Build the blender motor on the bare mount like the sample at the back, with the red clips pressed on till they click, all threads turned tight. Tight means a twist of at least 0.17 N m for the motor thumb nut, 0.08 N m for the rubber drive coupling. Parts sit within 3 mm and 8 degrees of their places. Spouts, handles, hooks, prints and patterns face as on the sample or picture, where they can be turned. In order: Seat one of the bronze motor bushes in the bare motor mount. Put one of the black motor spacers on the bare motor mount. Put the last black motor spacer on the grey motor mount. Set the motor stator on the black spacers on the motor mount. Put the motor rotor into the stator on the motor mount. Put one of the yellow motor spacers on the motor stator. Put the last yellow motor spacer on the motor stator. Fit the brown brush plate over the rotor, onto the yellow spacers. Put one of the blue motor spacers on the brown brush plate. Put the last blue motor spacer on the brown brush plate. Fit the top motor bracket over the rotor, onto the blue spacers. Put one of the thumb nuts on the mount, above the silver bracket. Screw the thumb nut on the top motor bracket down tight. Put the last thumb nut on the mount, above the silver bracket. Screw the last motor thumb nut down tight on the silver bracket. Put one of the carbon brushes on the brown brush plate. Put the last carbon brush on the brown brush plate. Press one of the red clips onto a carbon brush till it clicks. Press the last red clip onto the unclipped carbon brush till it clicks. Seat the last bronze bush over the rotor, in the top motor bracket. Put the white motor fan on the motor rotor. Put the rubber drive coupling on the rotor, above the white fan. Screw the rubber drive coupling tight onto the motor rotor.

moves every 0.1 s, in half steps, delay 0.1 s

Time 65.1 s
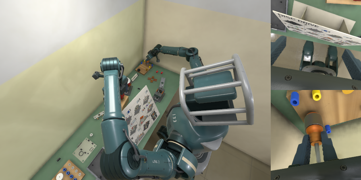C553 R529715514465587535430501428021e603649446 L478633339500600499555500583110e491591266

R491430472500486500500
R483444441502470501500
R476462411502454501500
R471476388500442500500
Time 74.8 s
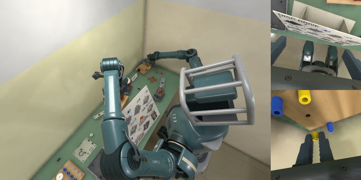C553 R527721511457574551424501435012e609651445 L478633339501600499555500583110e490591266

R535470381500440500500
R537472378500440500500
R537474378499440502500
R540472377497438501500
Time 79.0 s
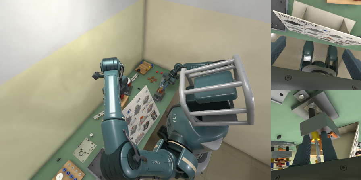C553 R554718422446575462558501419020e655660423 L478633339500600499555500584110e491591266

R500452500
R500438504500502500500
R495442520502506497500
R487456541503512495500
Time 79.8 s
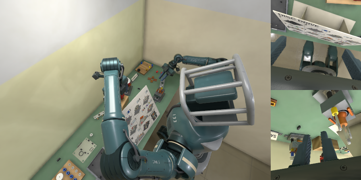C553 R549705441446581476541500409020e648656430 L478633339500600499555500583110e491591266

R470532622507538481500
R469532623507538481500
R470532622505538480500
R471532620502538480500e411480536
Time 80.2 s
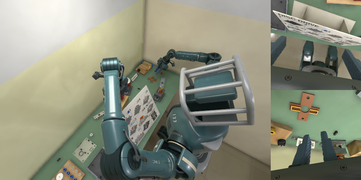C553 R543711467454589494514500401020e632652439 L478633339500600499555500583110e491591266

R472532623502538480500e399478533
R472532618502538480500
R476534604501534482500
R481536584499526486500
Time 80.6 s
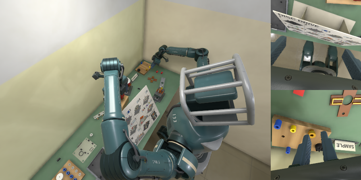C553 R537718492468595505486500401020e609650445 L478633339500600499555500584110e491591266

R489532554501516491500
R495524527500508496500
R501514510501504498500
hold
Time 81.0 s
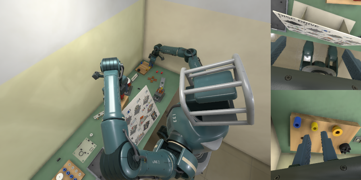C553 R535724502474596507475500403020e599652446 L478633339500600499555500583110e491591266

R500500500
hold
hold
hold
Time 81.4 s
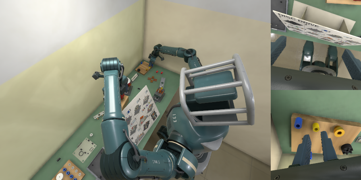C553 R535724503474596508475501403020e599652446 L478633339500600499555500584110e491591266

R500504500
R499510497
R499522497
R499530497
R499528497
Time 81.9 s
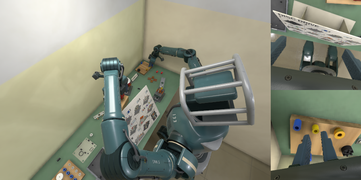C553 R535727502474596508475501403020e599654446 L478633339500600499555500583110e491591266

R500520500
R500510500
R500504500
hold
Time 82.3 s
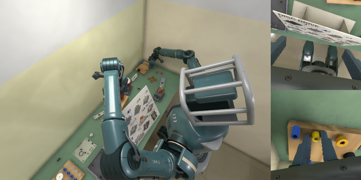C553 R534731502474596508475501403020e598655446 L478633339500600499555500583110e491591266

hold
R500500500500500500479
hold
hold
hold
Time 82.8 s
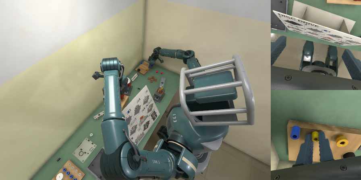C553 R534731502474596508475501403012e598655446 L478633339500600499555500584110e491591266

R501498498
R502490497500498500500
R502478489500494500500
R503464463500482500500
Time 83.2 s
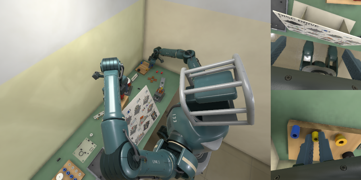C553 R535729501474596507477501403012e600654446 L478633339500600499555500584110e491591266

R506454434500468500500
R511452407500454500500
R513454387498446499500
R514458378498442499500
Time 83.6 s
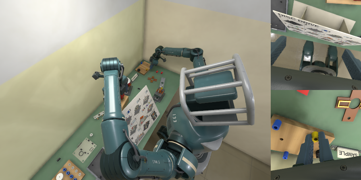C553 R536719482473596499508501400012e614650445 L478633339500600499555500584110e491591266

R513458375498440499500
R515456376497440501500e542492488
R515456376497440501500
R516458375498440499500
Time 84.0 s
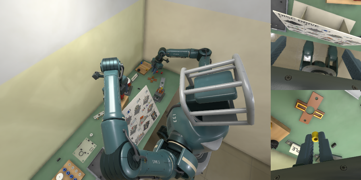C553 R539710455476596487550501414012e624649442 L478633339500600499555500584110e491591266

R517458377498440499500
R517456377498438499500
R516458379498440499500
R516462382498442499500
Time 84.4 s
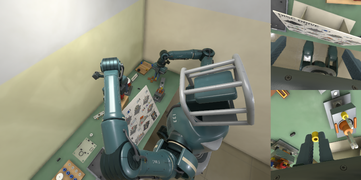C553 R542700429484596478583501444012e626648441 L478633339500600499555500584110e491591266

R516470391498446499500
R513492415498458499500e478486506
R507516444498472499500e481490505
R503528472498486499500e491496504
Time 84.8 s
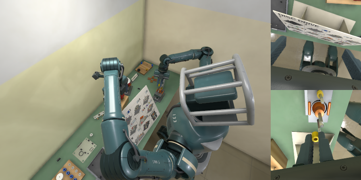C553 R545698410492596475596501473012e622645442 L478633339500600499555500583110e491591266

R501528491
R500516500
hold
hold
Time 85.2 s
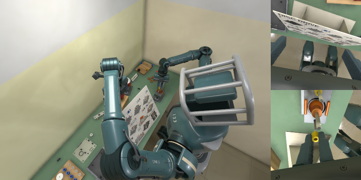C553 R545702409493596474597500474012e622646442 L478633339500600499555500583110e491591266

hold
R498500496
R498502492
R497502489
R495504488
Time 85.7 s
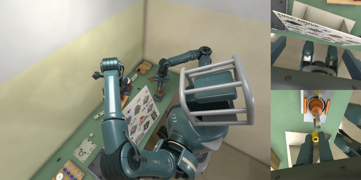C553 R545702408493596474597500474012e621645443 L478633339500600499555500584110e491591266

R496506491
R499506495
R501508498
R500512500
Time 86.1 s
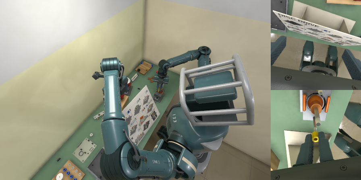C553 R544704406493596474597500474012e620645443 L478633339500600499555500583110e491591266

R500518500
R500528500
R500540500500498500500
R500548500
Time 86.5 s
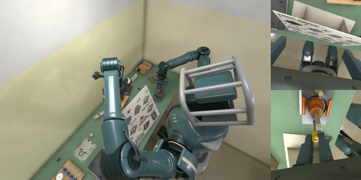C553 R544710406493596474597500475012e619647443 L478633339500600499555500583110e491591266

R500546500
R500536500
R500522500
R500510500
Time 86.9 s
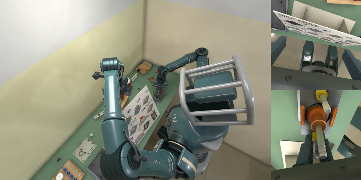C553 R544718406493596474597500475012e617649444 L478633339500600499555500583110e491591266

hold
hold
hold
R500500500500500500510
R500500500500500500508
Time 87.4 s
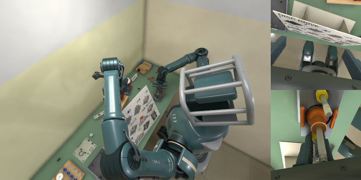C553 R544718406493596474597500475012e617649444 L478633339500600499555500584110e491591266

hold
hold
R500496500
R500488500
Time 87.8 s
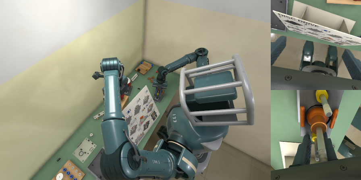C553 R544718406493596474597500475020e617649444 L478633339500600499555500584110e491591266

R500478500
R500468500
R500466500
R500474500
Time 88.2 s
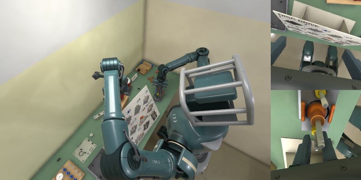C553 R544712406493596474597500475020e619648443 L478633339500600499555500584110e491591266

R500486500
R500494500
hold
hold
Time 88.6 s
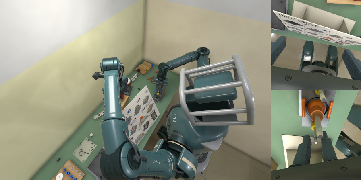C553 R544710406493596474597500475020e619648443 L478633339500600499555500584110e491591266

R500488500500500500540
R499474502500502500540
R490456508502508501540
R478446517503518499540e491474499
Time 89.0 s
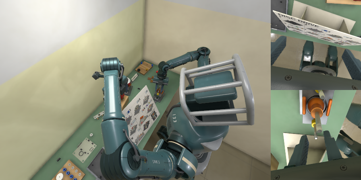C553 R543704407492596475596501473039e619646443 L478633339500600499555500583110e491591266

R460458537506536497540
R444480555508552495540
R438506570508560495534
R441528577509564493500
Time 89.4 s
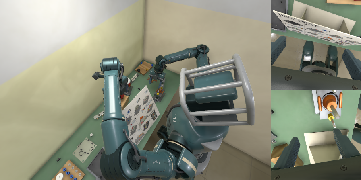C553 R533699418488598483581500441075e613642444 L478633339500600499555500584110e491591266

R453540584510566492500
R466546589510566492500
R487548592507566492500e483504502
R506548592505566491500e493502500
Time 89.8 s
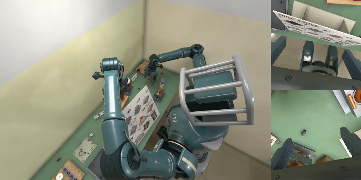C553 R526709437489599495543500410091e606642445 L478633339500600499555500584110e491591266

R523546590503566490500e502510501
R536544589504566489500
R546544583502564489500
R550544576501560491500
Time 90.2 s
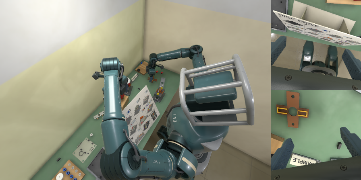C553 R533718456496600500494500400091e607645445 L478633339500600499555500583110e491591266

R542550555500544493500
R528554535499528495500
R513546517500514496500
R501532505
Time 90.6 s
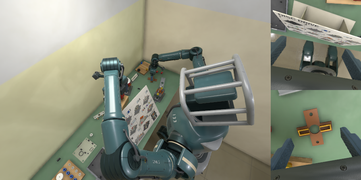C553 R540729465500600500470500405091e607649445 L478633339500600499555500583110e491591266

R500516500
hold
hold
hold
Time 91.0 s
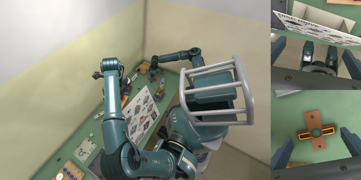C553 R540731465501600501470501405091e607649445 L478633339500600499555500584110e491591266

R498502499
R498508499
R500518500
R500526500
R500524500
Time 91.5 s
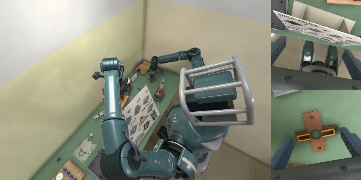C553 R540735465501600501470501405091e606651446 L478633339500600499555500584110e491591266

R500518500
R502510501
hold
R500500500
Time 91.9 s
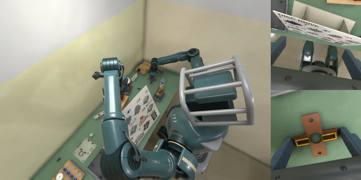C553 R540737465501600501470501405091e605651446 L478633339500600499555500583110e491591266

hold
R500500500499500502460
R500500500499500502460
R500500500500500500460
R500500500500500500460
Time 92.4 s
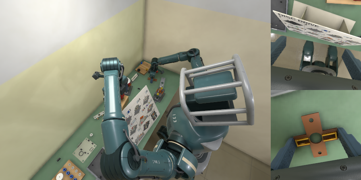C553 R540737465500600500470500405081e605651446 L478633339500600499555500583110e491591266

R500498500500500500490
R501488498500500500490e500490500
R501472494500496500490
R502452480500482500500
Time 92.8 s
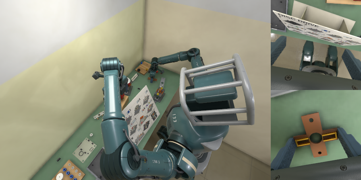C553 R540734464500600500471500404080e606650446 L478633339500600499555500583110e490591266

R506434466500468500500
R510420452500456500500
R514416441500448500500
R513418438501444498500
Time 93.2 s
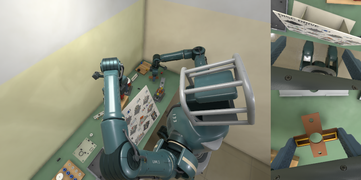C553 R542718455499600501502501400080e615646444 L478633339500600499555500584110e490591266

R514418436499444497500
R515424432498444499500
R514432425498442499500
R516442417498442499500e510484494
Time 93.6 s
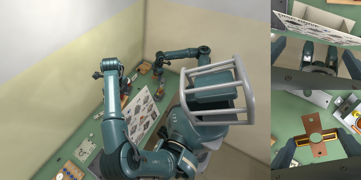C553 R545702440500600501544501410080e620644443 L478633339500600499555500584110e490591266

R518452411498444499500e509484496
R519460409498446499500e499484497
R519468413498450499500
R514492434500460500500
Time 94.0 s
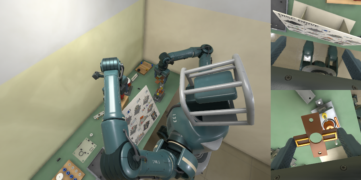C553 R548692420500600501576501435080e620640442 L479633339500600499555500583110e491591266

R509518457498474499500
R503530479498488499500
R500528493
R501516498
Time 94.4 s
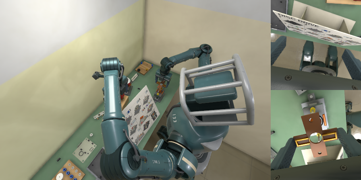C553 R549697415500600500583500445080e619641443 L478633339500600499555500583110e491591266

hold
hold
R499500502
hold
